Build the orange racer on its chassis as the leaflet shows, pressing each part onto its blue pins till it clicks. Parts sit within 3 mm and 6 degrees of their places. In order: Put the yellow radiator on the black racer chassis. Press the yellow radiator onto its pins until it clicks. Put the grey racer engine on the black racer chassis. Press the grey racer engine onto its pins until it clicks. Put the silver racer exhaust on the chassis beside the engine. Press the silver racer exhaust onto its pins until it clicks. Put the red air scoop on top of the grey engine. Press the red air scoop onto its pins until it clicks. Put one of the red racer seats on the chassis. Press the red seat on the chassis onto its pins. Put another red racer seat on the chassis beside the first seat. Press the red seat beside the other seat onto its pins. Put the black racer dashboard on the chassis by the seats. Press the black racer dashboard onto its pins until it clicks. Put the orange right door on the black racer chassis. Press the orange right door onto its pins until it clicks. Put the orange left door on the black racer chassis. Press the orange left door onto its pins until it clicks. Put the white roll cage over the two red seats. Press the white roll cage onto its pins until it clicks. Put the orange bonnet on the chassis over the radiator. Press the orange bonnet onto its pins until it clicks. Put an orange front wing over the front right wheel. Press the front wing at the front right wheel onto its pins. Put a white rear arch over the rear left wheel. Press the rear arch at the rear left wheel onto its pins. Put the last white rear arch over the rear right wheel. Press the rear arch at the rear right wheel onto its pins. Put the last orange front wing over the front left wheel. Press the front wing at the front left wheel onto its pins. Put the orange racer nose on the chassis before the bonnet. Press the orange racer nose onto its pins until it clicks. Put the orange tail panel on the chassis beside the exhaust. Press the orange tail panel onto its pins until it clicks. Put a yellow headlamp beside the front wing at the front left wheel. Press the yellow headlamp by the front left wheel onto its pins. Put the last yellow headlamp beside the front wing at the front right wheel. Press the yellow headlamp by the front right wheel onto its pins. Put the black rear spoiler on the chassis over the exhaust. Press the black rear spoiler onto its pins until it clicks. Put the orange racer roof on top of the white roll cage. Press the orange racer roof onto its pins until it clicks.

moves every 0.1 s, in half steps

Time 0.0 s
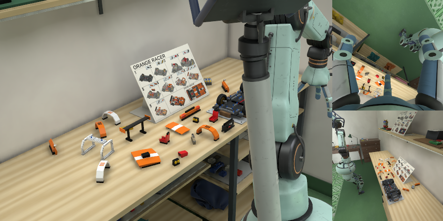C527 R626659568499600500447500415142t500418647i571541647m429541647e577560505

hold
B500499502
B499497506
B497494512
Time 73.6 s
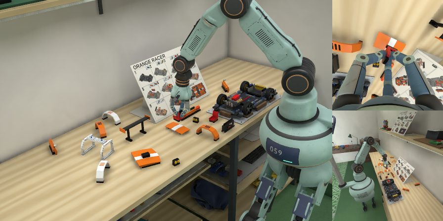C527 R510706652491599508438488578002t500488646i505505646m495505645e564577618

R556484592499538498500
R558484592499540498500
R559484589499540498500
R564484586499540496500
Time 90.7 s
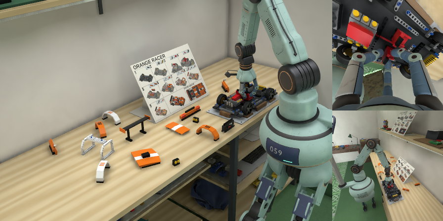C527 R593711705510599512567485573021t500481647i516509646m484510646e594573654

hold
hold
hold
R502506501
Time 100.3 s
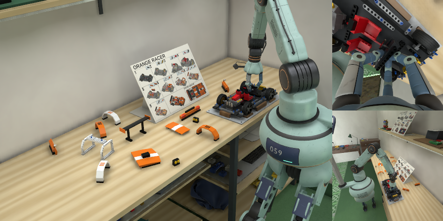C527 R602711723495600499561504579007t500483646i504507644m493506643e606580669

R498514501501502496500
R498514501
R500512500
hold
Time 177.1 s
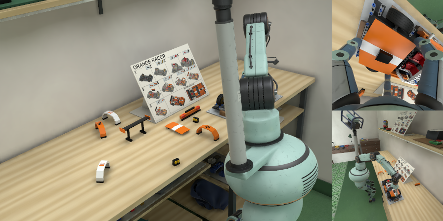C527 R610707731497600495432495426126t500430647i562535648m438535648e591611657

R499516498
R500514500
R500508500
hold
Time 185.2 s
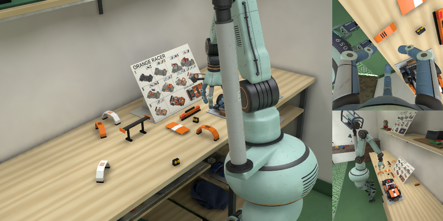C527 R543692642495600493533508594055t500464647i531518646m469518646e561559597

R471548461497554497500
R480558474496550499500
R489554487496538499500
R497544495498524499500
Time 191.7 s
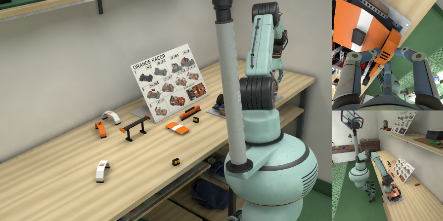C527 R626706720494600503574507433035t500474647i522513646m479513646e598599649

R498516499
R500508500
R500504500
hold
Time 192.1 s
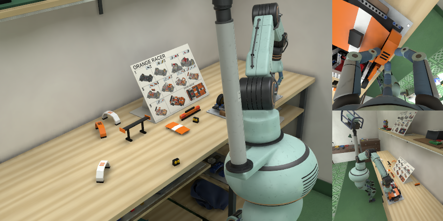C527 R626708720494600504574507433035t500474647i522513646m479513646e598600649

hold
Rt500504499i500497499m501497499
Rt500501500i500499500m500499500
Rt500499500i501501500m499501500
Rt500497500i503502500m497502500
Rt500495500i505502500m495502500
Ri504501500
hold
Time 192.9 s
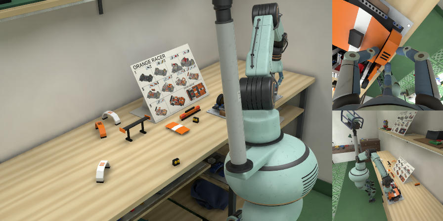C527 R626708720494600504574507433045t500469647i526515646m474515646e598600649

Rt500498500
hold
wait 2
R500486500
R500472500
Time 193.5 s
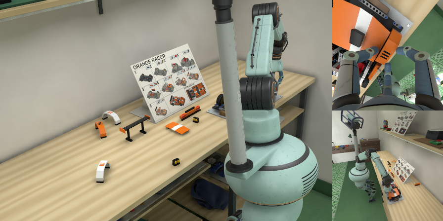C527 R626706720494600504574507433046t500468647i526515646m474516646e598599649

R500478500t500501500m499500500
R499492502498500499500t500505500i497498500m504497500
hold
R498500501499500498500t500505500i497498500
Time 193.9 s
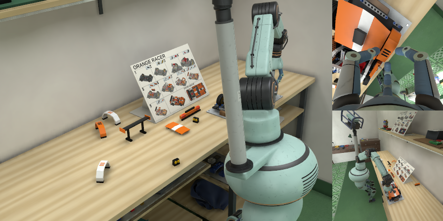C527 R626704720494600503574506433039t500472647i524514646m477513646e598598649

Rt500505500i497498500m504498500
Rt500505500i497498500m504498500
R500500500t500505500i497498500m504498500
R499500502499500498500t500505500i497498500m504498500
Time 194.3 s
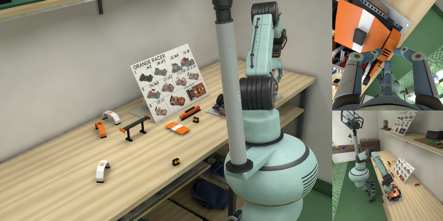C527 R626704720495600503574506433030t500477647i521512646m481511646e597598649

Rt500505500i497498500m504498500
R498498501t500505500i497498500m504498500
R498498501498502499500t500505500i497498500m504497500
Rt500505500i497498500m504497500
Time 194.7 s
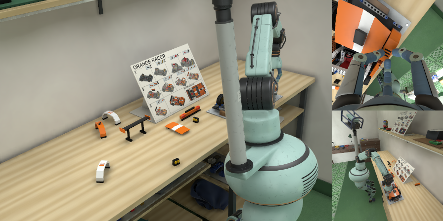C527 R625704720497600502573504432019t500484647i517510646m486508647e597598649

Rt500505500i496498500m504497500
R499500502501500498500t500505500i501501500m504498500
Rt500505500m504498500
R498498501499500498500t500505500m505498500
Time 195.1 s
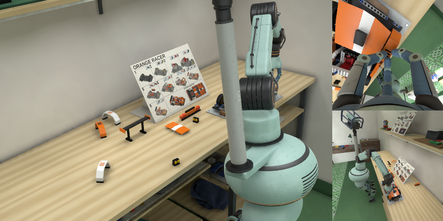C527 R625704720498600502573503432011t500491647i517510646m490506647e597599649

Rt500505500m505497500
Rt500505500m505497500
Rt500501499m501499499
Rt500504498i495497499m505496497
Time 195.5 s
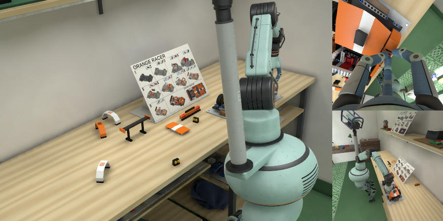C527 R625703721498600501573502432008t500494647i518510646m493505648e596599649

Rt500502499i497498500m504497499
Ri497498501
R500502500t500502500i497498501
R500510500498500499500i496498500
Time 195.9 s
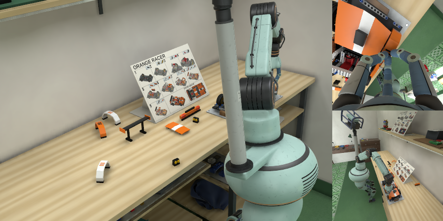C527 R625704721498600501573502432004t500493648i514508647m494505648e596599649

R500518500i495497499
R500522500i495497500
R500530500
R500538500i496498500
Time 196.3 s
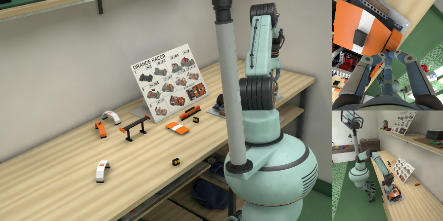C527 R625704721499600501573502432000t500494647i509505647m495505647e596600650

R501542498i495497499
R501542498
R501544498m500498499
Rt500515491i482490488m517488487
R500546500t500527480i468481471m532480470
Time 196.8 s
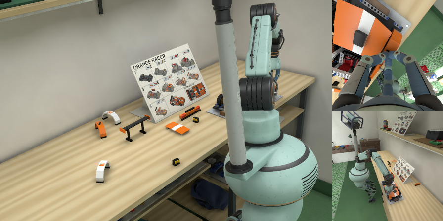C527 R625705721499600502573502432000t500495646i507505646m495505646e596600650

R501544498t500535470i461477455m540475453
Ri462477457m539475455
Rt500533472
R503542497m538475456
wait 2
R505504497t500530476i465479463m535476462
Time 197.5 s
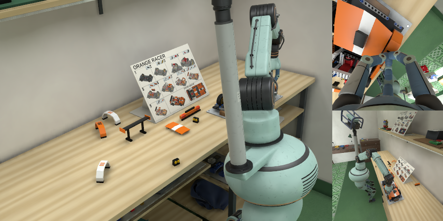C527 R625705721498600501573502432000t500497645i506504645m496505645e596600650

R505502491494500500500t500515489i478486482m522484482
R492484490496496501500t500497499i497498498m501496498
R473464484498488499500t500490501i506503501m492502501
R446464479501478498500t500480501i515510501m482509501
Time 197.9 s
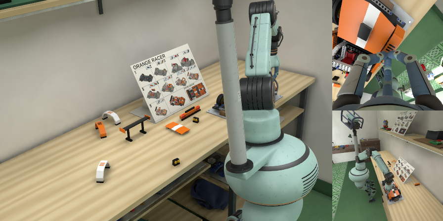C527 R621700718498600499577501437004t500489646i509505645m492505645e595597648

R422478473500468500500t500473501i523514501m475514501
R409486467500460500500
R402486463500458500500t500488500
R400486462500458500500
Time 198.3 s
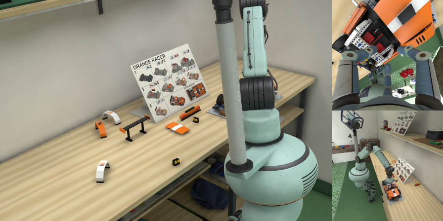C527 R601697711499600499593500462054t500465647i530517646m470518647e583586642

R402488465498458499500
R404488465498458501500
R402486465499460502500
R402486463500460500500
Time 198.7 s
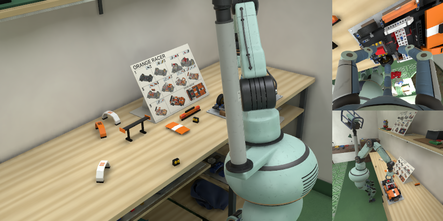C527 R579694703500600499600500493056t500464647i531518646m469518646e572579635

R402488463498458499500
R402488463498458501500
R402486463499458502500
R403488461499458502500
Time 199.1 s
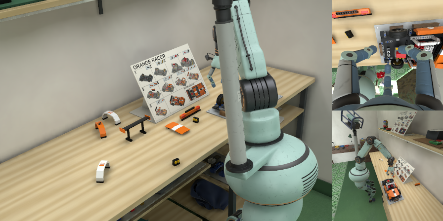C527 R557691695501600499597500526056t500464647i531518646m469518646e563574628

R403490459498458499500
R408492456498456499500
R411492453498454501500
R412494449498454501500
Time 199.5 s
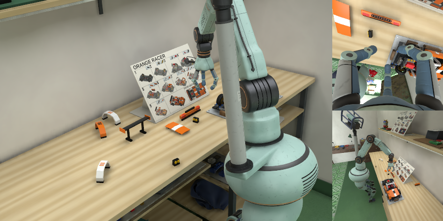C527 R537689685502600498582500557056t500464647i531518646m469518646e555571621

R413496445499454502500
R416498442499454502500
R419500441498454499500
R421500439498454499500
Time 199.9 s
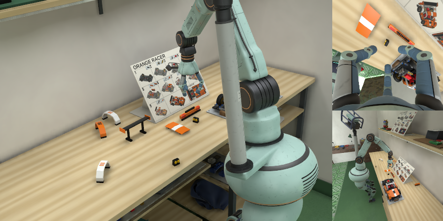C527 R520689674502600499561499579056t500464647i531518646m469518646e549569615

R423500440498454501500
R422502437498452501500
R422502437498452501500
R421500439496454501500
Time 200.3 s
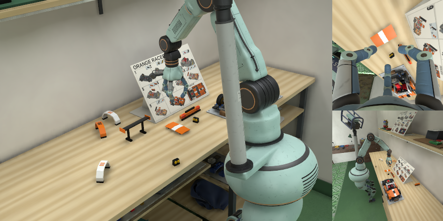C527 R501689658503600499524501597056t500464647i531518646m469518646e543569609

R423500440496454501500
R424504436498454501500
R425504432498454501500
R428506431498454499500
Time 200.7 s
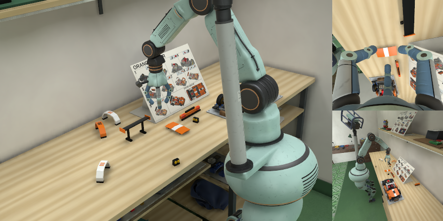C527 R486689645504600498493502600056t500464647i531518646m469518646e536570605

R431508427498454499500
R434510424498454501500
R434510422496456501500
R437512419496456501500
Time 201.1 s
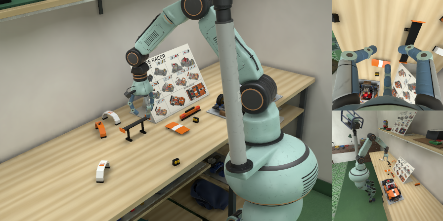C527 R469691627505600498456504590056t500464647i531518646m469518646e529573600

R438514417496456501500
R440514417498458501500
R442516416498458501500
R442514416496458501500
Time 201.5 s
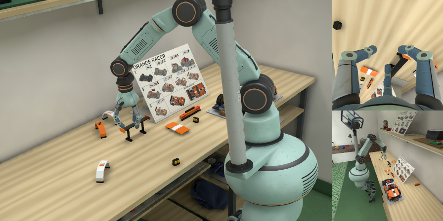C527 R456695608506600498429505570056t500464647i531518646m469518646e520577594

R440514415496456501500
R440516415498456501500
R442516416498458501500
R440514415496458501500
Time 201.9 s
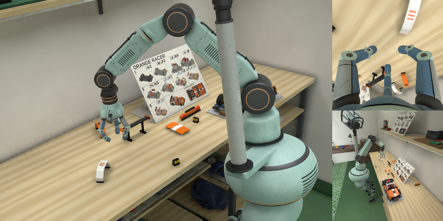C527 R443698589506600498410506543056t500464647i531518646m469518646e511583587

R442514418496458501500
R445514421496460501500
R449514428498464501500
R464524449498474501500
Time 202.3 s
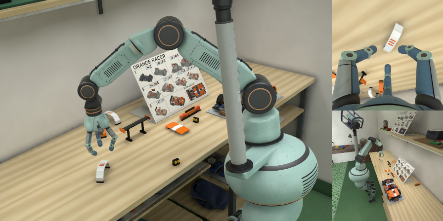C527 R431701572507600498401507515056t500464647i531518646m469518646e502592579

R481530472498486501500
R491520489
R497506497500498500500
hold
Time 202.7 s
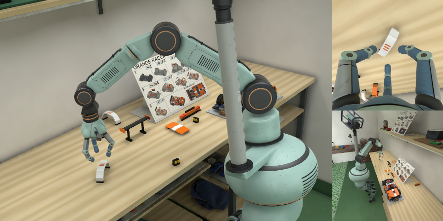C527 R429705570507600498401507511056t500464647i531518646m469518646e499596577

hold
R502526501500502500500
R500550500502502501500t500506500i495497500m505497500
R498556499t500512500i490494500m510494500
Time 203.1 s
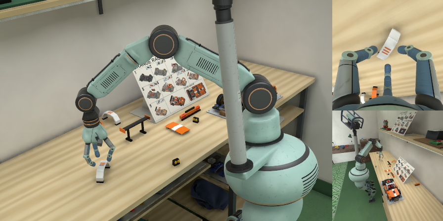C527 R430712570507600498401507512050t500467647i529516646m471517647e497599577

R500548500t500512500i490494500m510494500
R499528502t500505500i496498500m504497500
Rt500503498i496497498m504497498
R500502500t500504498m503497498
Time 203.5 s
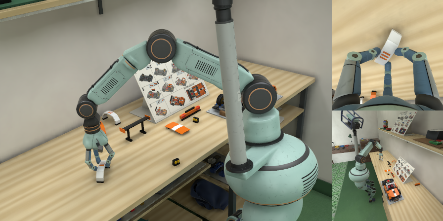C527 R430717570507600498401507512036t500473647i522513646m478513646e495602576

Rt500506498i496496498m504497498
Ri497497499m503497499
hold
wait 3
R500498500
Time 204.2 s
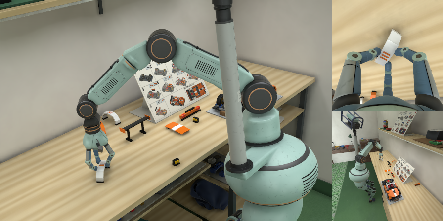C527 R430717570507600498401507512035t500474646i521513646m479514646e495602576

R500482500
R500462500
R500456500
R500462500
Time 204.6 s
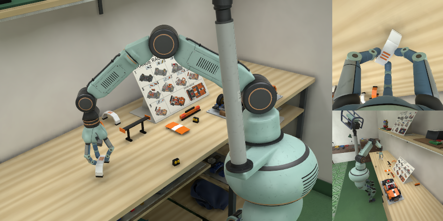C527 R430709570506600498401507512035t500474646i521513646m479514646e497598576

R500478500
R500492500
hold
Ri497496499m502496499
R503500505500502500500
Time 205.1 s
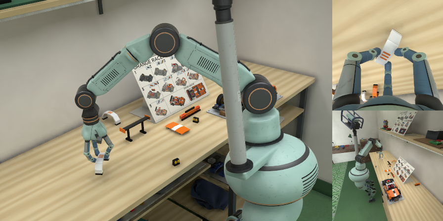C527 R430708570507600498401507512035t500474646i521513646m479514646e498597576

R519498522500504500500
R538494543500504500500i496497499m504497499
R558492568500506500500
R571490583500510500500
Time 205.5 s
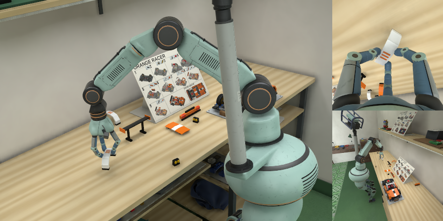C527 R437707579506600498401506515034t500474647i520514646m479514646e503591581

R575488589500510500500
R577488591500510500500
R577490591502510499500
R579490592502512499500
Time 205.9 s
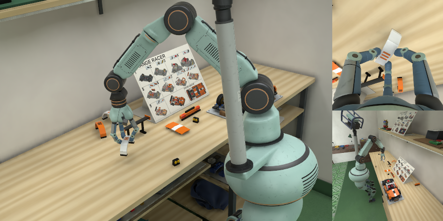C527 R452704597505600498403506522034t500474647i520514646m480514646e514582591

R577488589500512500500
R578488588500510500500
R578488588501510498500
R580488588501512498500
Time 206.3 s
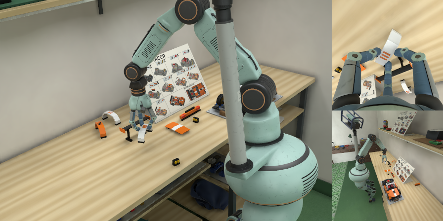C527 R471702619505600497405506531034t500474647i520514646m480514646e524575599

R580488588502512499500
R580488586502512499500
R583486585501512498500
R583486585500512500500i498496499m502496499
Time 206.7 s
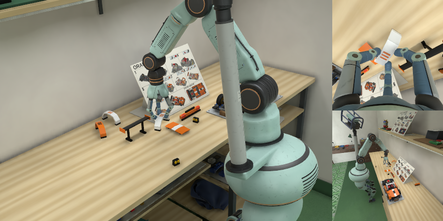C527 R489699638505600497408506540033t500474647i520514646m480514646e534572605

R583486585500512500500
R583488583502512499500
R585486583502514499500
R583486583501512498500
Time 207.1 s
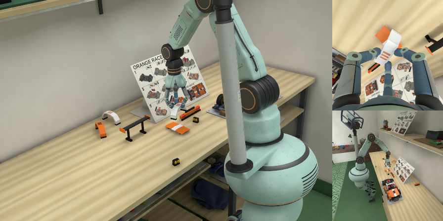C527 R508696656504600496413505549034t500474647i520513646m480513646e543570611

R585488583501512498500
R586488581501512498500
R584488581502512501500
R586488581500512500500
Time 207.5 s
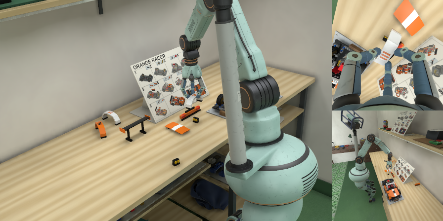C527 R527693675503600496417505556034t500474647i520513646m480513646e550571618

R586488581501512498500
R588488582501510498500
R588488582501510498500
R586488581502512499500
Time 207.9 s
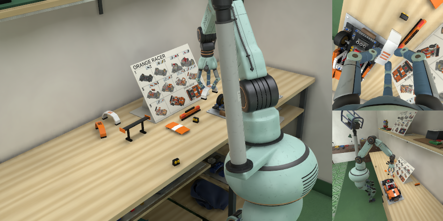C527 R544691690503600495422505562034t500474647i520513646m480513646e557575627

R579490573502510499500
R569496565500508500500
R546514544500506500500
R526530526
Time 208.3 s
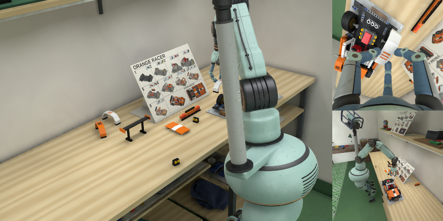C527 R561690706502600495427505568034t500474647i520513646m480513646e563581636

R509522511502502499500
hold
hold
R500502500
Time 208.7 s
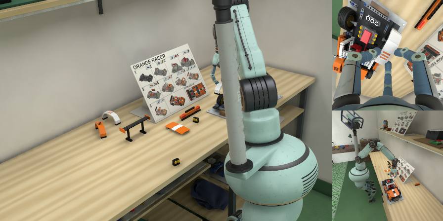C527 R563693708502600496427505569034t500474647i520513646m480513646e564582637

R500504500
R497512503501498496500
R495524505504498493500
R495538503504498495500
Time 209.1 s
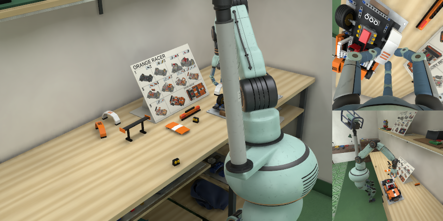C527 R562696708505600497427506568033t500474647i520513646m480513646e563584638

R499546502
R500544500
R500536500
R500526500
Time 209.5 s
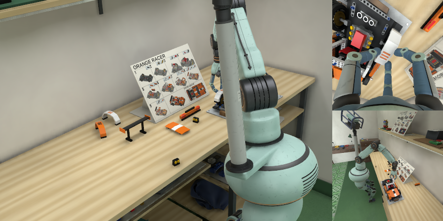C527 R562705708506600497427506568033t500474647i520513646m480513646e562588642

R500518500
hold
hold
Ri499495499m500496500
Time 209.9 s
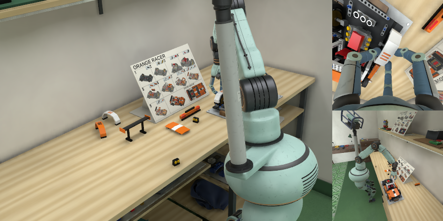C527 R562707708506600497427506568033t500474646i519514646m481513646e562589643

hold
Rt500507498i498494498m502495499
R501506498t500510497i494491497m506492497
Rt500511496i492490495m508491495
R502502501t500511496i492490496
R502500499m506492497
